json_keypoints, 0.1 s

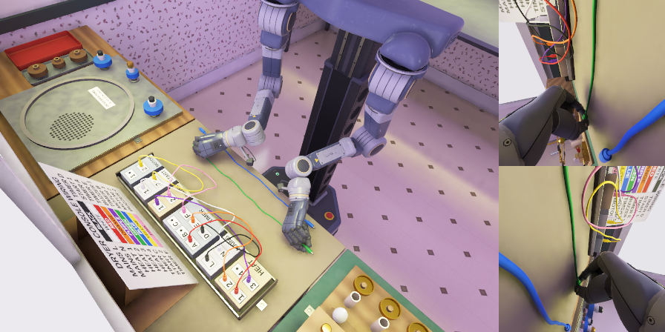R 413 -231 14, 0 -82 -57, 100 -3 3, 0, tips 14 37 124, 16 58 127, 7 44 64, -10 41 57, -22 41 52. L 420 292 13, 3 82 -57, -100 1 -3, 0, tips 14 -37 123, 17 -59 125, 7 -45 63, -10 -42 56, -22 -42 51. Base. Camera 883 437 920, -47 -41 -78, -71 70 7
{"right": {"points": [413.1, -131.8, 81.9, 402.9, -230.3, 13.3, 422.9, -230.8, 13.9], "thumb": [14.4, 37.4, 124.2], "index": [15.6, 58.0, 126.7], "middle": [6.7, 44.0, 63.9], "ring": [-9.7, 40.8, 57.2], "little": [-21.6, 41.2, 51.7]}, "left": {"points": [416.6, 193.3, 82.1, 409.7, 291.8, 13.1, 429.7, 291.6, 13.8], "thumb": [14.5, -37.4, 122.8], "index": [16.7, -58.7, 124.6], "middle": [6.6, -44.5, 62.5], "ring": [-10.4, -42.0, 56.3], "little": [-21.9, -41.7, 50.9]}, "base": [0.0, 0.0, 0.000]}

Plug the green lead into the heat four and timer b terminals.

{"right": {"points": [412.6, -130.1, 90.4, 402.3, -228.5, 21.8, 422.3, -229.0, 22.4], "thumb": [15.4, 45.4, 122.2], "index": [17.6, 47.0, 122.7], "middle": [6.7, 44.8, 63.2], "ring": [-9.7, 41.8, 56.2], "little": [-21.3, 41.3, 51.5]}, "left": {"points": [416.7, 191.5, 90.5, 409.7, 290.0, 21.6, 429.7, 289.8, 22.3], "thumb": [15.5, -40.4, 122.8], "index": [16.7, -54.7, 123.6], "middle": [6.6, -44.6, 62.6], "ring": [-10.7, -42.2, 56.2], "little": [-21.5, -41.7, 50.7]}, "base": [0.0, 0.0, 0.001]}
